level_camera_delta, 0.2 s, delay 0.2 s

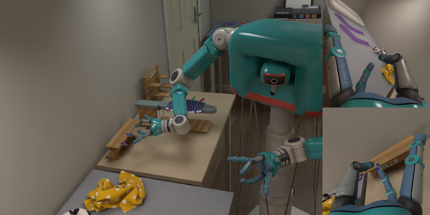R -195 861 1402, -95 16 27, 20 97 10, 18, tips 0 -16 123, 92 0 112, 0 16 124, -95 0 110. L 187 743 870, -91 9 -41, -9 -100 -3, 18, tips 0 16 123, 95 0 110, 0 -16 123, -96 0 109. Base. Camera 988, -5 48 88, 99 10 0

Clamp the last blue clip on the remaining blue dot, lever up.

R493524488501508500499t500500500i504500496m500500500r498500498 L500500500500500500501t500500500i502500498m500500500r500500500
